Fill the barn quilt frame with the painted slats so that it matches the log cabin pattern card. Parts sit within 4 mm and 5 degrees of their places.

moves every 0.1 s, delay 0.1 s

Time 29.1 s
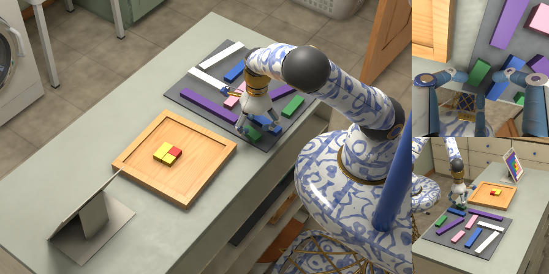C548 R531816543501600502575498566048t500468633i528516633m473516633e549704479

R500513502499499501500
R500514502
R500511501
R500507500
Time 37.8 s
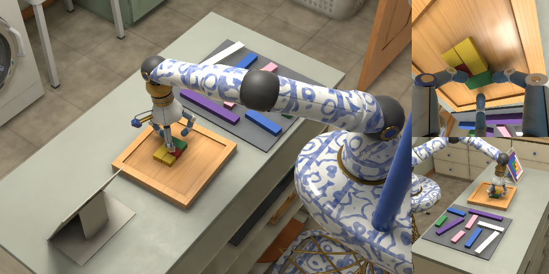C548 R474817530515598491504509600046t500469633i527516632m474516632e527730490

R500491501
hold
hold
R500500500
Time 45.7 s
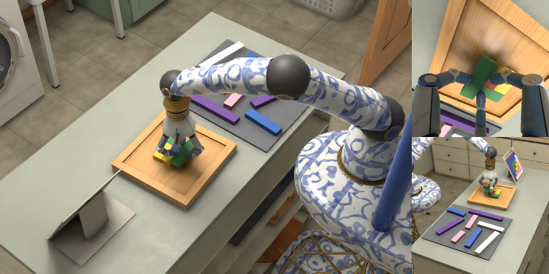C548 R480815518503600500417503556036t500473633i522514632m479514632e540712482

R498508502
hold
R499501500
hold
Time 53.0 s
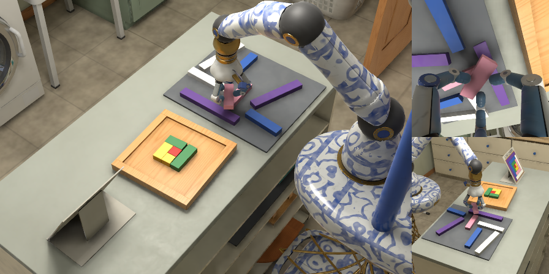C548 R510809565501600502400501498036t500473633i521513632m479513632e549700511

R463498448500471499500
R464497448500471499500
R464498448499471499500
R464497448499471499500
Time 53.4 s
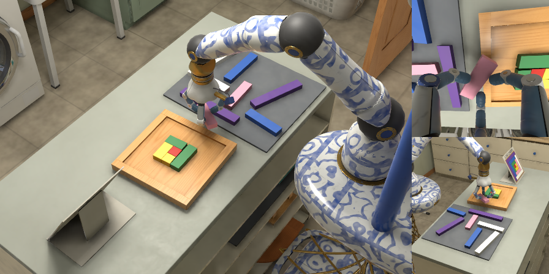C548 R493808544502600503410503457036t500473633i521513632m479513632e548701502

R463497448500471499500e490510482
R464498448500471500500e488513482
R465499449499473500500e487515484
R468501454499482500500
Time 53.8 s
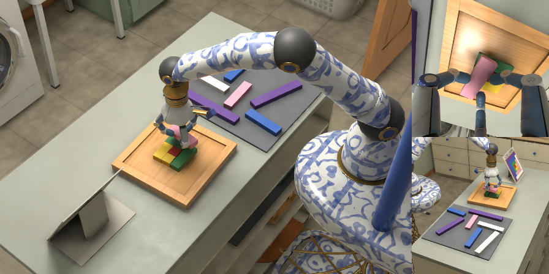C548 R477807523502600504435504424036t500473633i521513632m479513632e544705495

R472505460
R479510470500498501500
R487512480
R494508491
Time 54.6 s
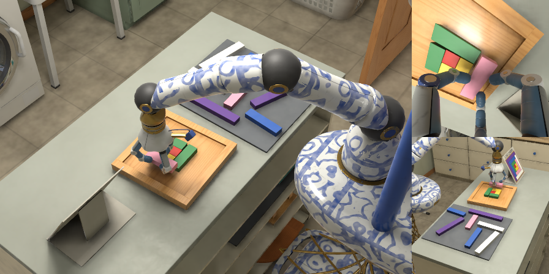C548 R465811507502600504445504417036t500473633i521513632m479513632e536714489

R499509501
R499512501
R501511500
R502510501
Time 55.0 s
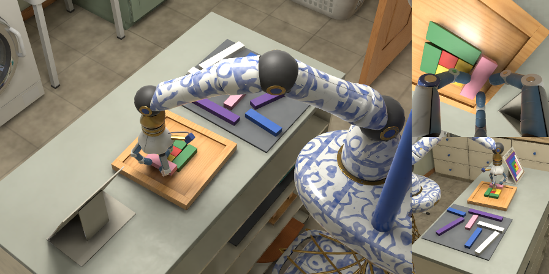C548 R464815507502600503444503417036t500473633i521513632m479513632e535716489

R501507502
R501504502
hold
hold
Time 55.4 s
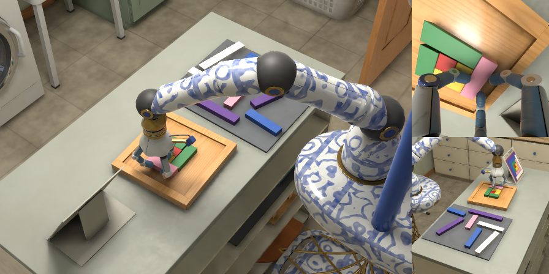C548 R465818507502600503444503417036t500473633i521513632m479513632e534717490

hold
Rt500502499i501499500m499499500
Rt500500499i499500500m501500500
Rt500499500i501501500m499501500
Rt500498500i502501500m498501500
Rt500496500i504502500m496502500
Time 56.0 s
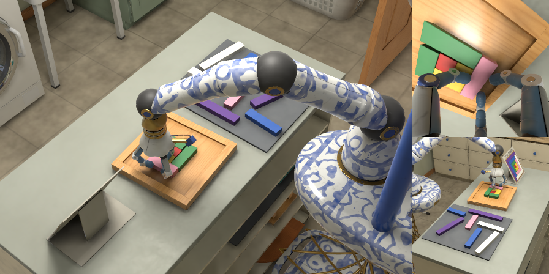C548 R465818508502600503444503417036t500473633i521514632m479514632e534717490

Ri504502500m496502500
Ri504501501m497501501
hold
hold
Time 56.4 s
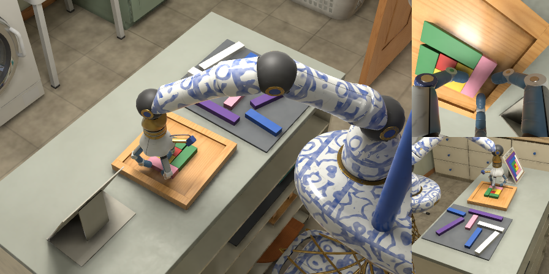C548 R465818508502600503444503417045t500469633i525515632m475516632e534717490

Rm499500500
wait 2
R504491506500502499500t500499500i501501500m499500500
R510483515500505500500
R519483528500514500500
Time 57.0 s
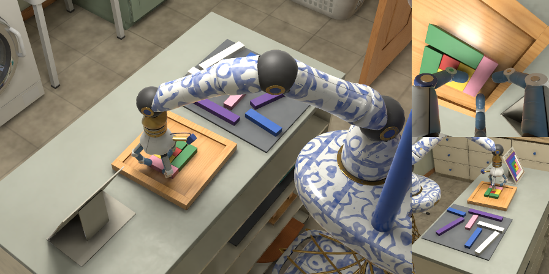C548 R466816509502600503443504418047t500468633i527516633m473516633e535716490

R525488538500523501500e513482508
R530494546500530501500e513484509
R533497550500534501500e511485512
R535498552500536500500e509488514
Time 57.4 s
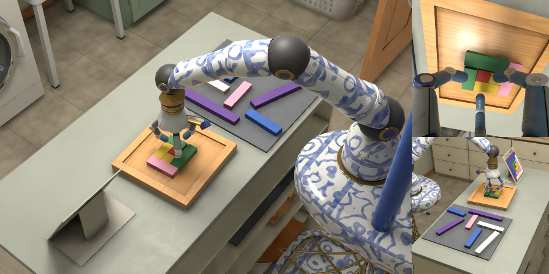C548 R478811525501600502418502443048t500468633i528516633m473516633e541708493

R535499552500535500500e507491515
R534499552500535500500
R534499553500535500500
R534499553500535500500
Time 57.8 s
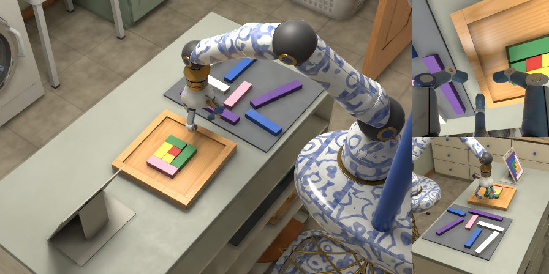C548 R493811546501600501400501491048t500468633i528516633m473516633e545704500

R534499552501535500500
R534499552501535500500e499502517
R534500551500533500500e497504519
R531503546500525500500e497506521
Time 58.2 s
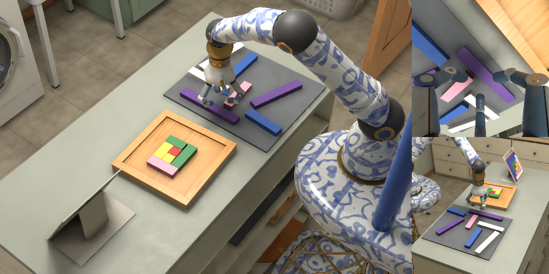C548 R508811567500600501409500541048t500468633i528516633m473516633e546703508

R526506539500515500500e497506522
R519510529500507500500e497507518
R512512519
R506508509
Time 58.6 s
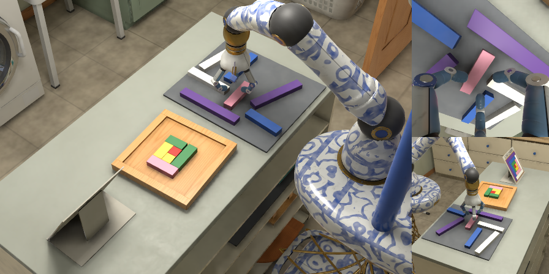C548 R519814582500600500419500558048t500468633i528516633m473516633e545706517

R502503503
hold
hold
R500504499
R500509499501499500500
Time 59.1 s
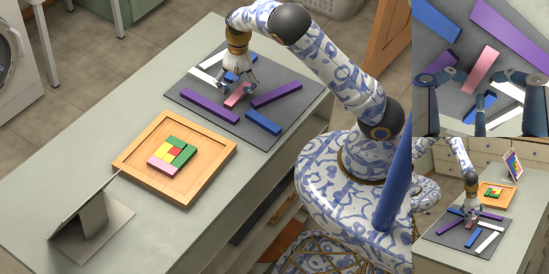C548 R520815583500600500419500558048t500468633i528516633m473516633e544707519

R499512500
R499512500501500501500
R500511500
R501508500
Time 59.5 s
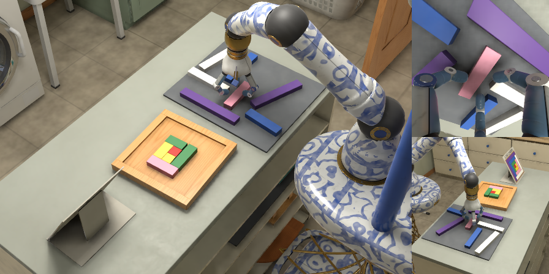C548 R520820583500600501418499557048t500468633i528516633m473516633e543709520

R500504500
hold
hold
hold
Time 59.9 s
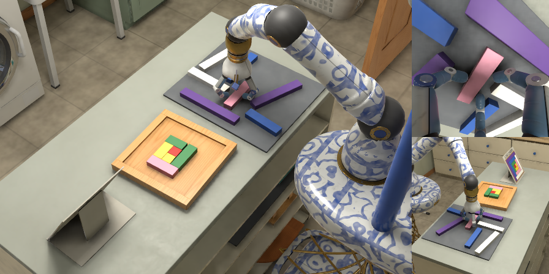C548 R520822583500600502418499558048t500468633i528516633m473516633e542709521

Rt500505500i495497500m505497500
Rt500511500i491494500m510495500
Rt500511500i490494500m511494500
Rt500501500i495497500m502499500
Ri495495499m498499499
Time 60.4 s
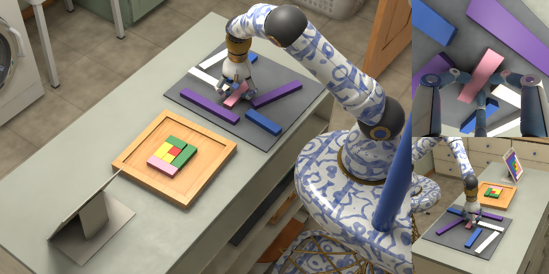C548 R520822583500600502418499558035t500474634i521514634m480514634e543709521

Rt500502498i498497497m503496497
Rt500504498i498497497m505496498
hold
Rm503496499
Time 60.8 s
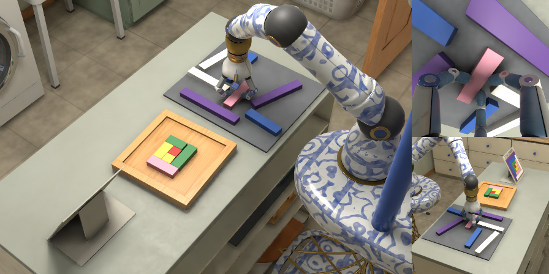C548 R520822583500600502418499558033t500473633i519513633m481513633e542709521

hold
hold
R499491499
R497481497
R490474490i499496499m501496498
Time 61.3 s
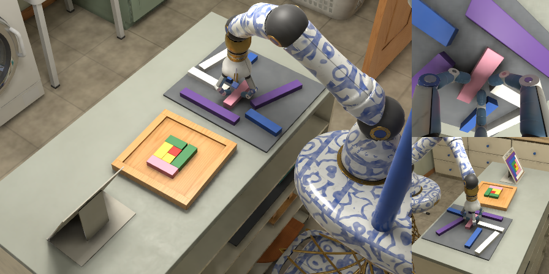C548 R520820583500600502418499558032t500473633i519513632m482513633e543709520

R481473482500500499500
R470480472e497498476
R461489463499499499500e492504475
R457495458e489508476
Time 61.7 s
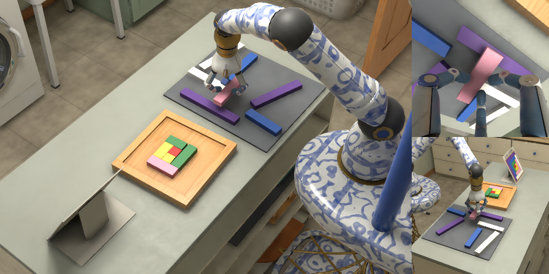C548 R510810574500600502418499557032t500472634i519512632m482512633e544705513

R457496458499500499500e489510478
R457496458499500499500i500497500m500496500e489512480
R456497458e488514482
R456497458499499500500e488516483
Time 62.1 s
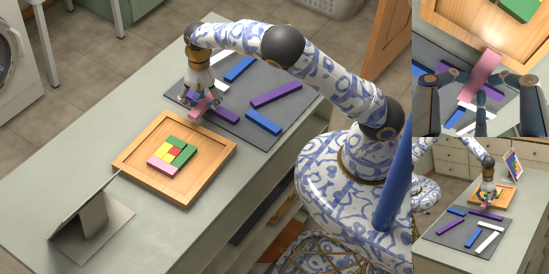C548 R490809557502600501418501557032t500472634i519512633m482512633e539709503

R457497458498499500500e487518486
R457497458
R457497460499500499500
R462500463
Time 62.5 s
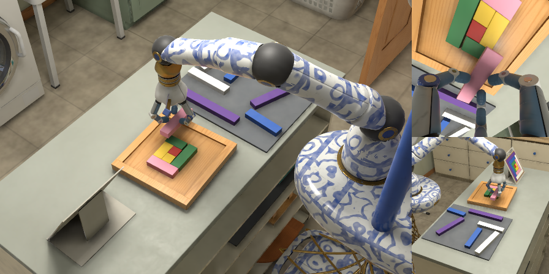C548 R471807541503600499417503556032t500472634i519512633m482512633e534717497

R467505469
R476509477
R484511486
R492508493
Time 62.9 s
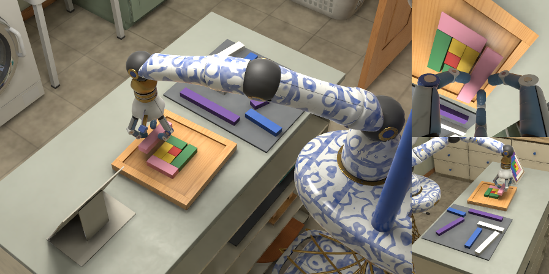C548 R459809530504600499417504556032t500472634i519512633m482512633e528727495

hold
hold
R501500501
hold
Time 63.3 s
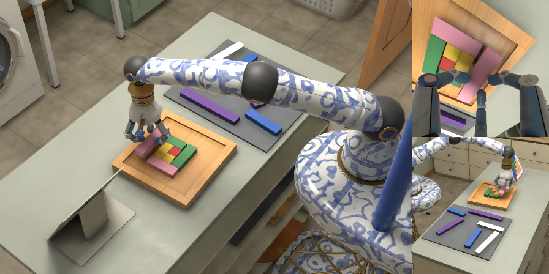C548 R457811528503600499417504556032t500472634i519512633m482512633e527729495

R501504501500499501500
R501509501500498502500
R501511500
R502511499
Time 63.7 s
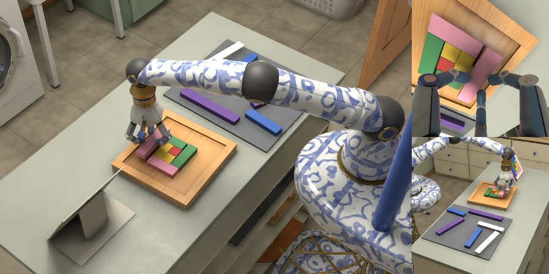C548 R457814528502600498416502555032t500472634i519512633m482512633e527728495

R502509499
R503507499
hold
hold
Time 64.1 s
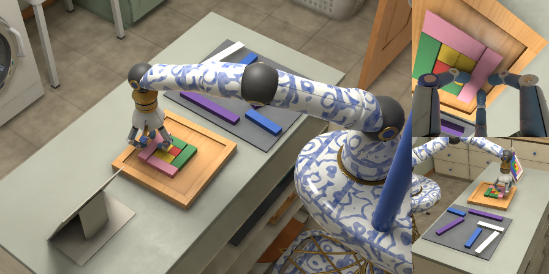C548 R458818528502600499416502555032t500472634i519512633m482512633e527729494

R500500500
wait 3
Rt500502498i500498499m500498499
Rt500501500i499500500m501500500
Rt500499500i501501500m499501500
Rt500498500i502501500m498501500
Rt500497500i504502500m496502500
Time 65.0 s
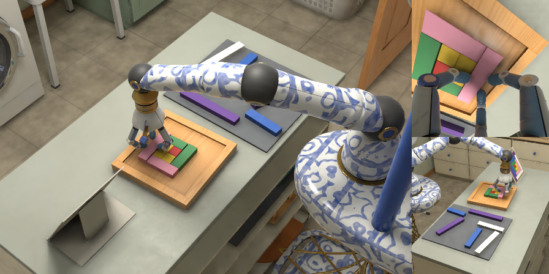C548 R458818528502600499416502555032t500472634i519513633m482512633e527729494

Rt500495500i507503500m492504500
Rt500498500m493503500
Rt500500499
hold
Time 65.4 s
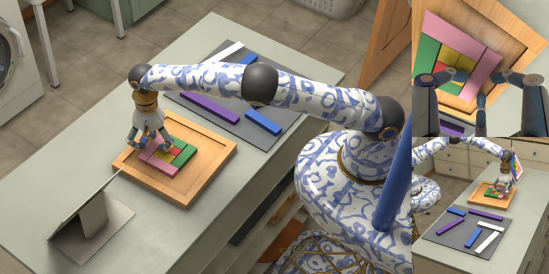C548 R458818528502600499416502555045t500468634i525515633m476516633e527729494

Rm499500499
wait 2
R509490503500503500500t500499500i501500500m499500500e506490494
R519482507501507500500
R534482512501519500500m499500500
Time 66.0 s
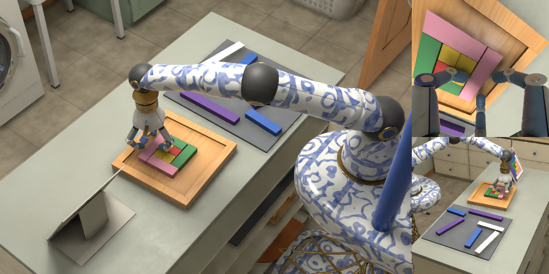C548 R459816528502600499417502556047t500469633i527516633m473516632e528728493

R546489518501531500500
R556495521501539500500
R561498522501542499500e522474487
R563499523501544499500e520479489
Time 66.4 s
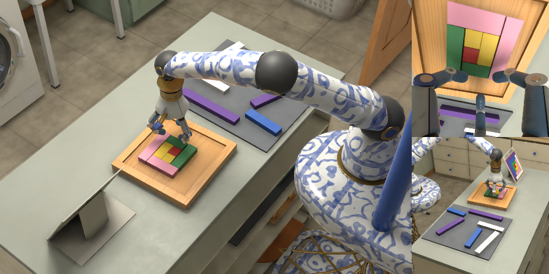C548 R477811534500600500445500583048t500468633i527516633m473516632e536714489

R563499524501545499500e519482492
R563499524501545499500e517484495
R562500524501545499500e514487497
R562500524501544499500e511489499
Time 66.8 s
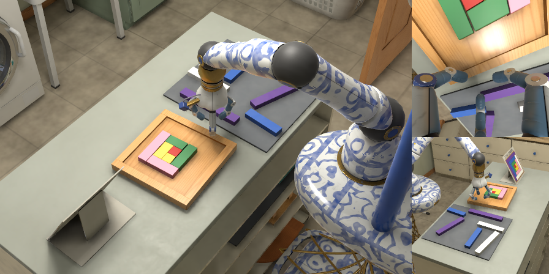C548 R504811543499600500505500600048t500468633i527516633m473516632e545706485

R561500523501542499500e509491501
R556502521501535499500e506493505
R549506519501525499500e502496510
R536511515500513499500e498499512
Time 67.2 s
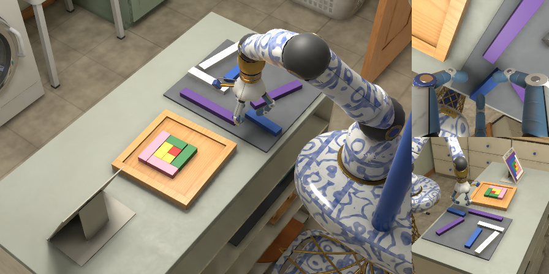C548 R529811551499600501559500581048t500468633i527516633m473516632e549701486

R524513510
R512509505
hold
hold
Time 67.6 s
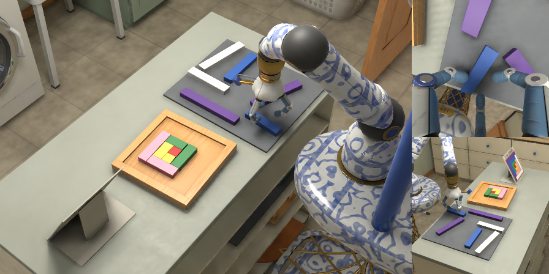C548 R540815555500600501568500573048t500468633i527516633m473516632e549700491

hold
R500507501
R499514501
R499515501
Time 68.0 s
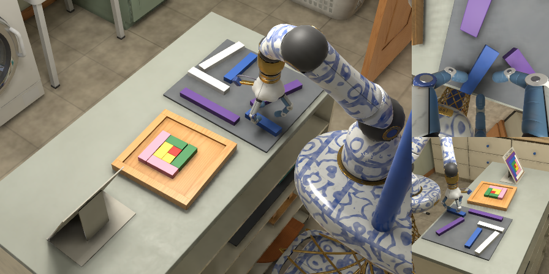C548 R541816555500600501568499573048t500468633i527516633m473516632e548701492

R500512500
R501507499
hold
hold
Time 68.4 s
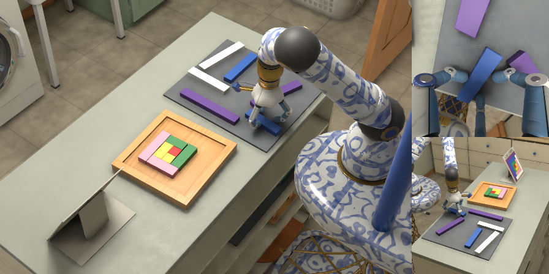C548 R540822555500600501568499573048t500468633i527516633m473516632e545703494

hold
Rt500503500i499499499m502499500
R500500501500500499500t500508500i494496499m507496500
Rt500511500i489494500m510494500
Rt500507500i490494500m510494500
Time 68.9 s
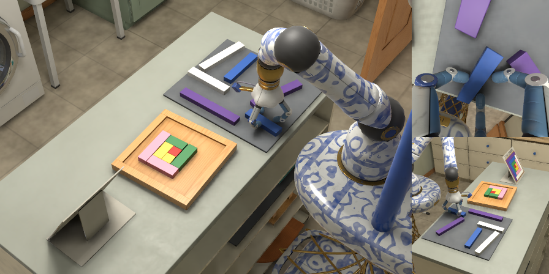C548 R541822555501600501568499573043t500471633i526515633m475515633e545704494

Rt500500499i501500500m505496500
Rt500500499m505495499
Rt500503498i496496497m502496497
hold
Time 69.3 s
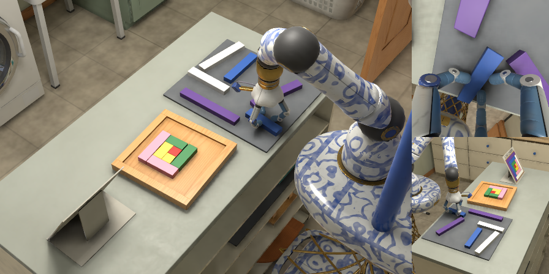C548 R541822555501600501568499573035t500473633i522514633m481513634e545704494

Ri495496498
Ri498496499
hold
hold
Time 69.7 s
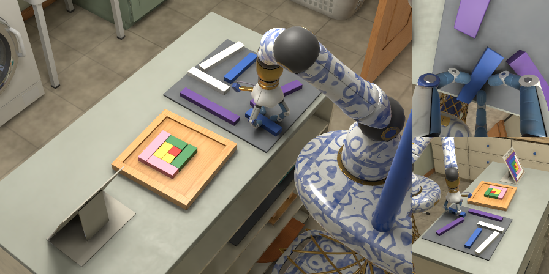C548 R541822555501600501568499573032t500472633i518513632m482513633e545704494

R498490499
R495480498
R485474495500499500500i498497498
R473473491500498500500e507498480
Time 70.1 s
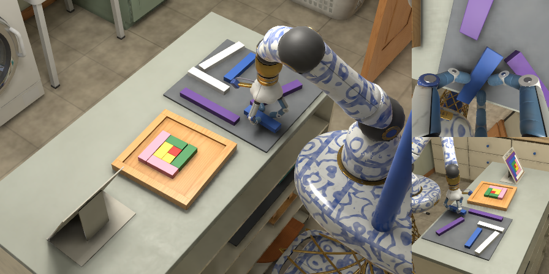C548 R539816554501600501568499573032t500472633i518513633m482513632e547702492

R458480486499496501500e499505480
R447488482499495501500e492511484
R440494481498495501500e488515489
R439495480498495501500e486517492
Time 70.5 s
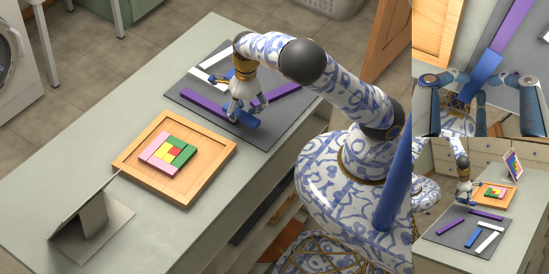C548 R520809549500600501564500577032t500472634i518512632m482512632e547703484

R440496480498495501500e484518495
R441497480499495502500e484518497
R446500482499495502500e484519500
R453503484499496502500e484519502
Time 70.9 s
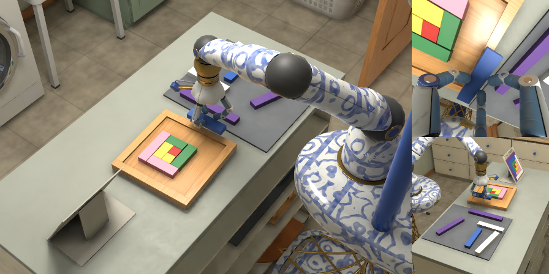C548 R495807542499600499558501582032t500472634i518512632m482512632e541711482

R466508489e486517502
R477512492
R488509497
R496503499
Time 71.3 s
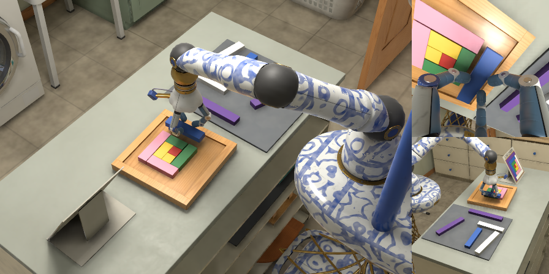C548 R482811538499600498556502583032t500472634i518512632m482512632e535719482

hold
hold
R500505501497499502500
R499509502495499503500
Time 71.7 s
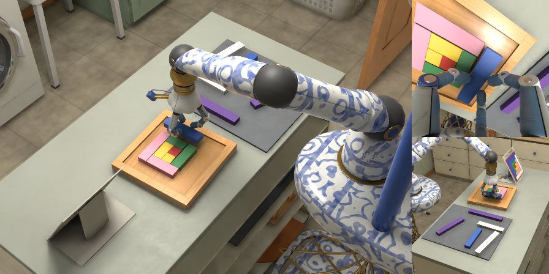C548 R481811538498600498556503583032t500472634i518512632m482512632e534719482

R499511502496500502500
R499512499
R499510498
R499507498
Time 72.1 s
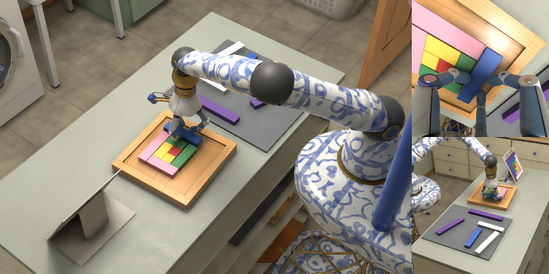C548 R481816538495600493555508583032t500472634i518512632m482512632e533720485

hold
R500501499
hold
hold
Rt500503498i499498499m501498499
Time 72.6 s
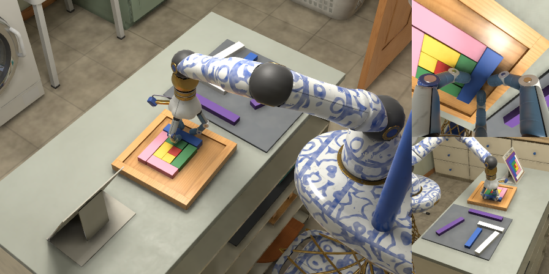C548 R481818538495600493555508583032t500472634i518512632m482512632e533721485

Rt500501500i500499500m500499500
Rt500499500i501500500m499500500
Rt500498500i501501500m499501500
Rt500497500i502501500m498501500
Rt500496499i506503500m494503500
